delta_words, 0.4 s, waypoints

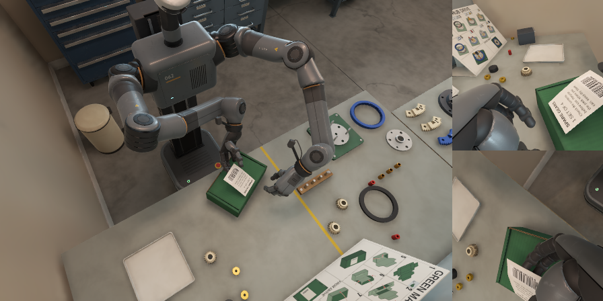R 47 864 396, 36 25 -90, -49 87 5, 55, tips 17 11 124, 27 83 125, 6 83 125, -13 41 66. L 184 898 342, -35 90 27, 48 -8 88, 17, tips 17 -23 123, 26 -69 125, 6 -44 75, -13 -40 67. Base. Camera 1892, 1 88 47, 100 -2 0

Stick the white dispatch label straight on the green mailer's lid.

R up 1 away 1 open 1t500500500i500500500m500500500r500500499 L right 0 tipaway 0 open 1t500500500i500500500m500500501r500500500
